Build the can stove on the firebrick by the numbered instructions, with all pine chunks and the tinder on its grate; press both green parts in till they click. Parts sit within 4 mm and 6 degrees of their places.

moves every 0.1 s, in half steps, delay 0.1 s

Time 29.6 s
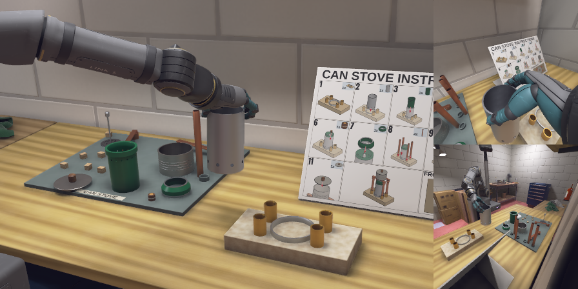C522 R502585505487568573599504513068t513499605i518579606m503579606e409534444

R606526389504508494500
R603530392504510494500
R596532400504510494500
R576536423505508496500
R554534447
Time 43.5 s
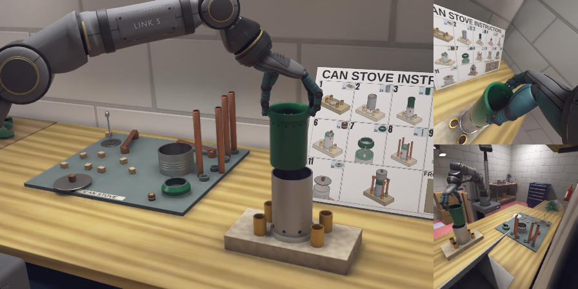C522 R527576479505599514599497489066t513500605i518579605m503579605e423547456

R505504497499502498500
hold
hold
hold
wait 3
R499498503
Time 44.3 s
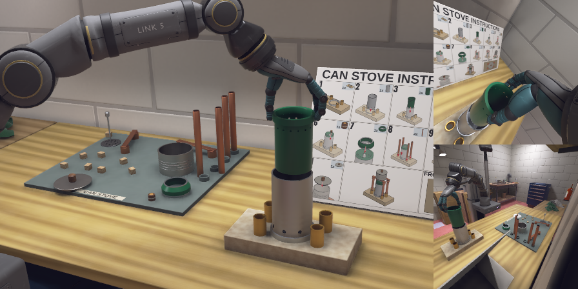C522 R528577478506599514599496487066t513500605i518579605m503579605e425549456

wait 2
R495504503
R492510502498500501500
R492514502
R496514502
R498514501
R500514500
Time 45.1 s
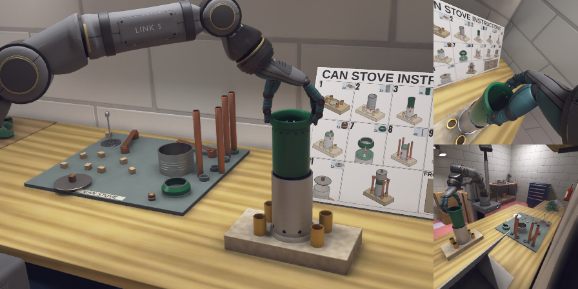C522 R527579478505599513599496487066t513500605i518579605m503579605e423547456

hold
R498506501
hold
hold
hold
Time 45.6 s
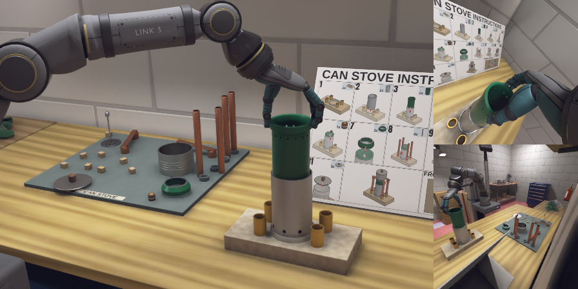C522 R527581478505599513599496487066t513500605i518579605m503579605e423547456

R501520502
R501542502
R500570500
R500586500
R500590500
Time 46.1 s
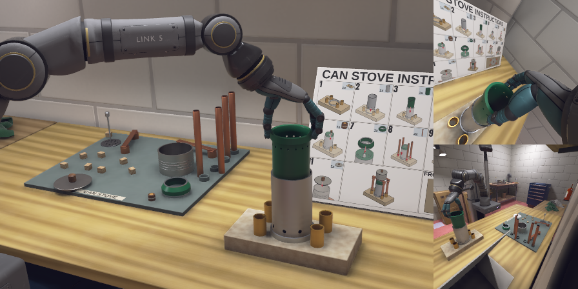C522 R527587478505599513599496487066t513500605i518579605m503579605e422546457

R498586501
R498568501
R498548501t501515501i499490501m500495501
R500526500t500505500i500497500m500498500
Rt500499500i500501500m500501500
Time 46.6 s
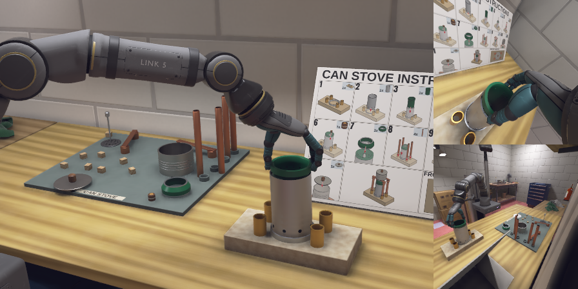C522 R527601479505599513599496487067t513499605i518579605m503579606e422546457

R500504500t500499500i500501500
Rt500498500i500501500m500502500
Rt500498500i500502500m500502500
Rt500495500i500506500m500506500
Rt500494499i500507500m500508500
hold
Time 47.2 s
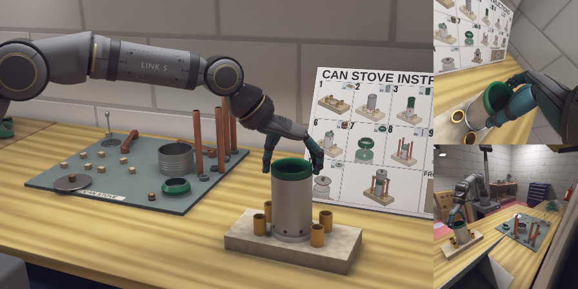C522 R527602478505599513599496487079t513494604i518586605m503584605e422547458

hold
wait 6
R501494502494500501500
R501488502490500503500
R502482504485500505500
R502480504484500508500t500506501i500498500m501498500
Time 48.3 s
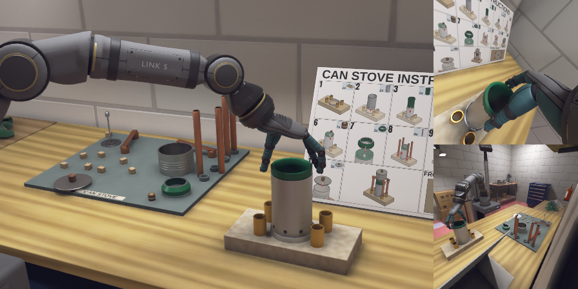C522 R527602478505599511599496488080t513491604i518587605m503589605e422547458

R503480507484498508500t500508501i500492500m501492500
R505484506486498507500t500507501i500492500m500489500
R504488505t500505500i500499499m500495500
R502494504495500503500t500504500i500499499m500496500
Rt500510501i500494501m500497500
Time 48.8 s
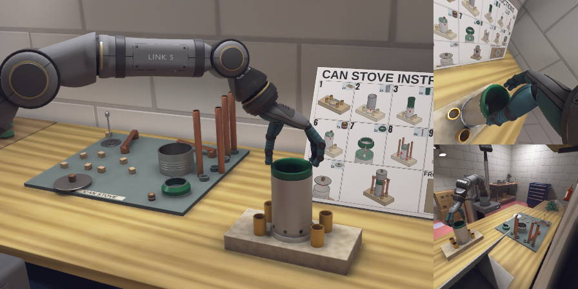C522 R528598479500600501599500489068t513499605i518579606m503580605e425551460

Rt500501500i500498500m500498500
Rt500501500i500499500
Rt500514499i500491500m500495500
Rt500499500i500499500m500498500
Rt500507500i500495500m500496500
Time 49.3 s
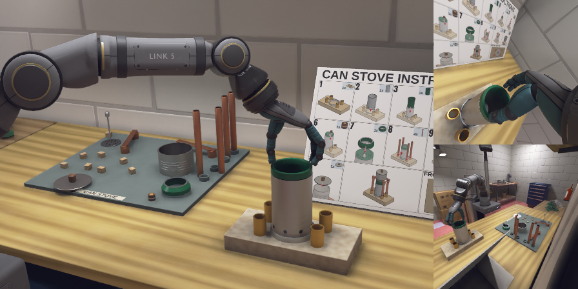C522 R528598479500600500599500488056t513506605i518574606m504577605e425552461

Rt500494500i500503500m500499500
R500500500
R500508500
R500516500t500498499i500501499
R500524500
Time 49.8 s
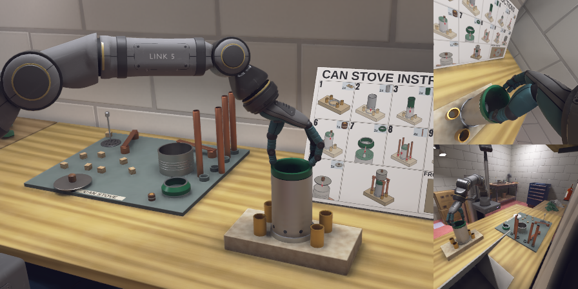C522 R528599479500600500599500488056t513505605i518574606m504574605e425552461

R500528500
R498534501t500499500
R498540501
R499546503m500500501
R501552502
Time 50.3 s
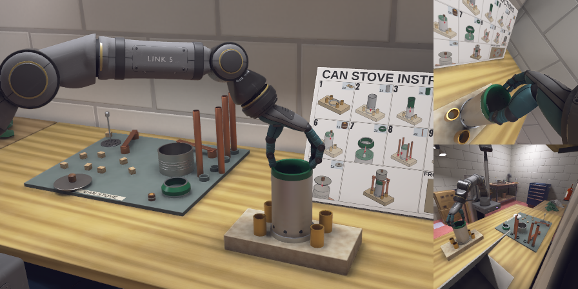C522 R528600479502600500599498488057t513504604i518574605m504574604e425551461

R501552502m500500502
hold
Ri500501501m500500503
hold
Rt500500501
Rm499500504
R501548502
R503534501
R502518499
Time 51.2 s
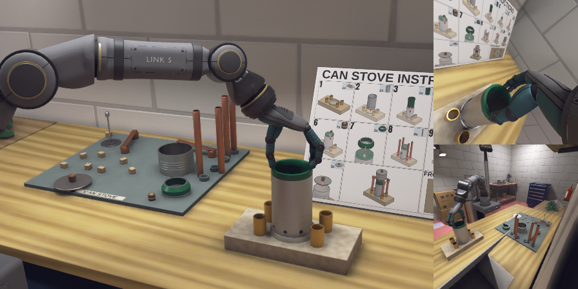C522 R528600479503600500599497489057t512504604i518575606m503575604e425552461

R502502499i500500499m500500503
R500490500t501505500i500499500m500498501
R500490500500500504500t501514499i500494500m500495499
Rt501522497i499488500m500492498
Rt500495500i500502500m500502500
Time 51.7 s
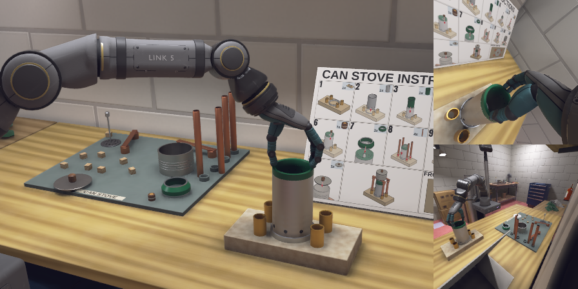C522 R528599479501600500599499488051t513509605i518573606m503573606e425552461

R498496501m500505500
hold
hold
hold
hold
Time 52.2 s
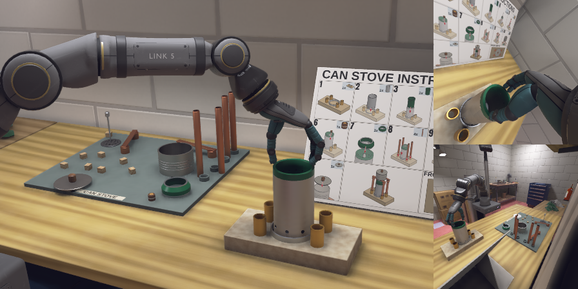C522 R528598479500600500599500488057t513505605i518575606m503575605e425552461

hold
R501480502
R496462506
R475452532504494498500
R449458560505488497500t500502500i500499500m500497501
R424470590509482496500t500507500i500494500m500492501
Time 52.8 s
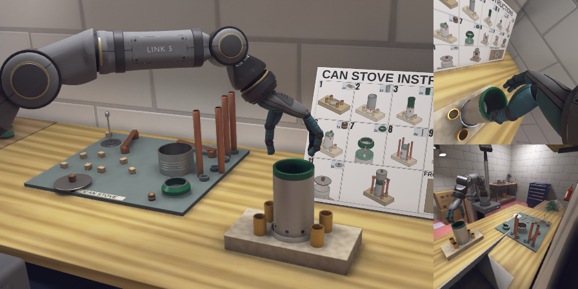C522 R527593481501600501599500490057t513504605i518575606m503575605e425551461

R409482606509480496500t500511500i500490500m500488500
R402492614509480496500t500510500i500490500m500489500
R401498617509480496500t500503500m500494500
R399500618511478495500t500503500i500495500m500497500
R398504616512478497500t500503500
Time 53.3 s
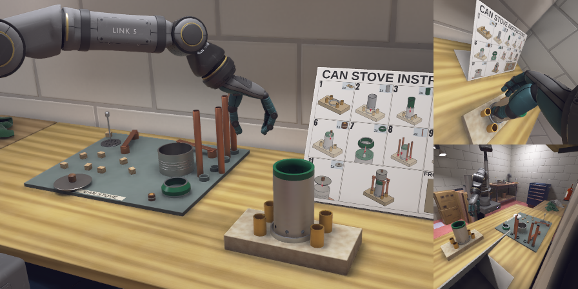C522 R510590501504600506600496502035t513514605i518563606m503562606e411539464

R398506616512476497500t500510498i500492498m500496498
R400508615512478497500t500502500i500499500m500500499
R400508615512476497500i500501500m500501500
R402510614512478497500
R402510614513476498500t500499500
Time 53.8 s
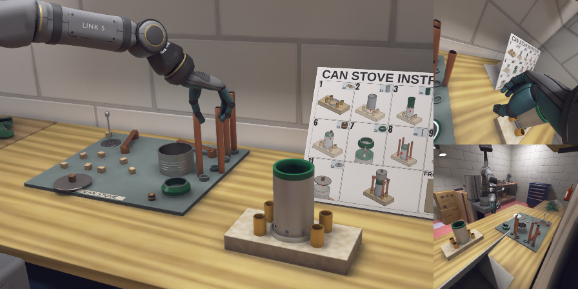C522 R490591524505599515598492517029t513519605i518560605m503560605e400533466

R403510616513476498500
R404512618513476498500
R404512618513476498500
R406512619514476498500
R407510620515476499500
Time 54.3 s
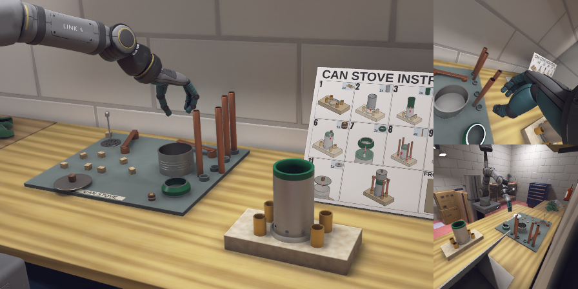C522 R471593547504597523594489532030t513518605i518561605m503561605e394532469

R409510620515474499500
R410510621515474499500e497518535
R412512620515474499500
R413512622515474499500
R412516620516474501500
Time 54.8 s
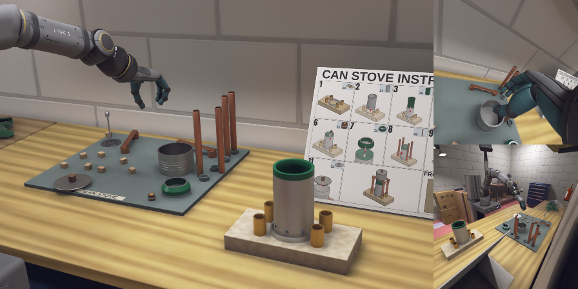C522 R454595570500594533588485546030t513518605i518561605m503561605e392535475

R412518620516474501500
R412522620516474501500
R413524620516474501500
R411530619516472501500
R414534615517472503500
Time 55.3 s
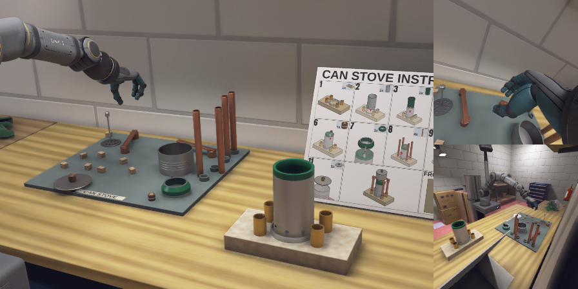C522 R436599594493591541579480558030t513518605i518561605m503561605e392543486

R416540612515474504500
R425544603515476504500
R443544583512480503500
R461540561510484502500
R479528535507490501500
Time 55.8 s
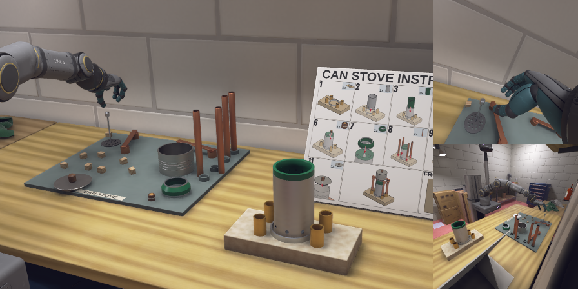C522 R421607615484586547568475569030t513518605i518561605m503561605e393558497

hold
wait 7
R502498499
hold
hold
hold
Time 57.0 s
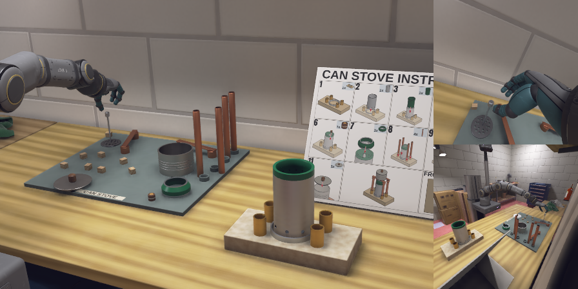C522 R419610618482585549566474570030t513518605i518561605m503561605e394564500

R498510505
R496520511
R493534517
R493538521t500503500i500497500m500497500
R493538521t500505500i500495500m500495500
R495534518t500505500i500495500
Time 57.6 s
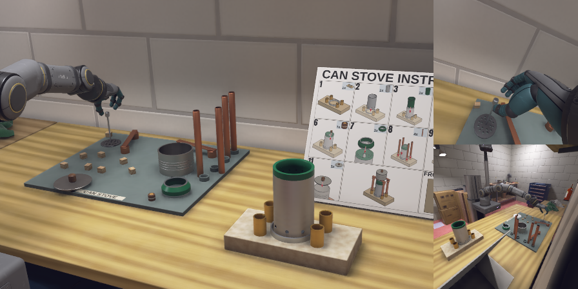C522 R418615620482585549566474570027t513519605i518559605m503559605e393568502

R497522512t500505500i500495500m500495500
R498512505t500504500i500495500m500495500
Rt500504500i500495500m500495500
Rt500504500i500494500m500495500
Rt500505500i500494500m500495500
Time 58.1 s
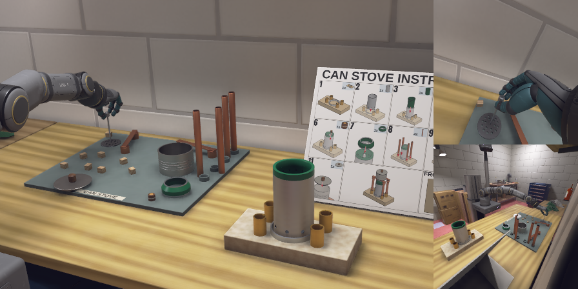C522 R417618622482585549566474570012t513526605i518551606m503552605e392575504

Rt500505500i500494500m500495500
Rt500499500i500499500m500495500
Rt500503499i500497499m500499500
Rt500508498i499494498m500499499
Rt501512496i499493497
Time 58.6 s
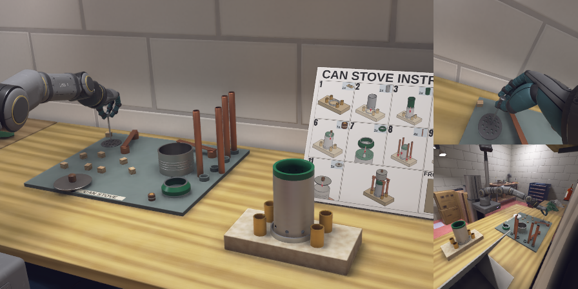C522 R417618622482585549566474570007t513528605i518547606m503547606e392575504

Rm501498498
Rt501511496i500493497m501496498
Rt500509497
R500486500
R502474499
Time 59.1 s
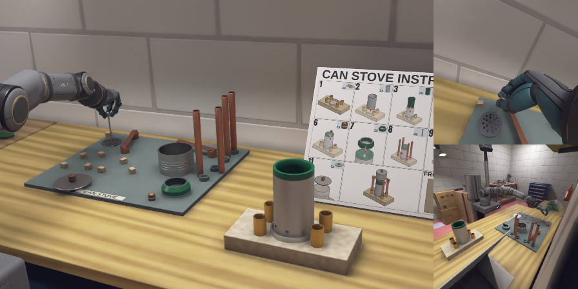C522 R417618622482585549566474570004t513530604i518546605m504548605e392575504

R502454499
R502444499
R501444497
R499452498t500510497i499498500m500494497
R501468497
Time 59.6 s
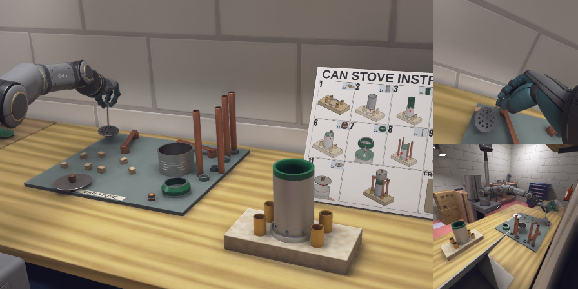C522 R417610622482585549566474570002t513531604i518543604m504548605e392573504

hold
R502492499i500496498m501493497
hold
hold
hold
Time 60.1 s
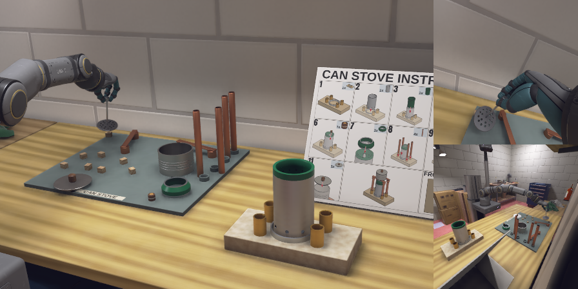C522 R417607622482585549566474570002t513531604i518544604m504548605e392572503

R509488487498502501500
R521474470497504499500
R543458442495508498500
R559450416495512498500
R574446395492516497500
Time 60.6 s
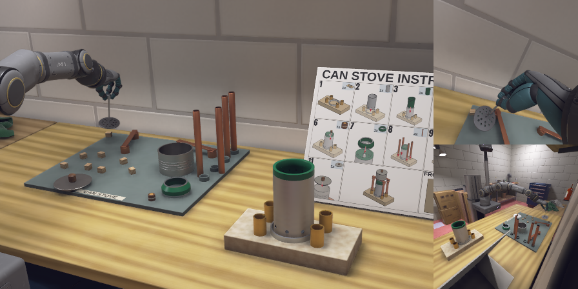C522 R421603618483586548568475569002t513531604i518543604m504548605e393565501

R579446384492516497500
R584446379492516497500
R585450377492516497500
R585452377492516497500
R583456378492516497500i500498500
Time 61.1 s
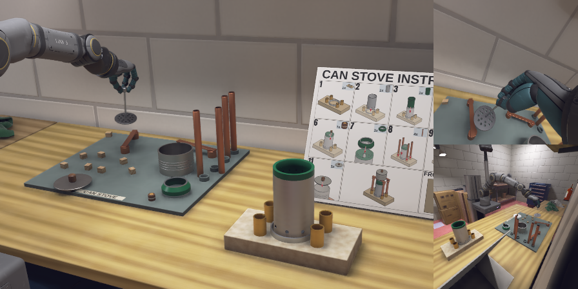C522 R436593596490588546574476562002t513531604i518543604m504548605e395545486

R585458377490516498500
R585462377490516498500
R585464377490514498500
R587466376492514497500
R587470376492514497500i499497499m500492496
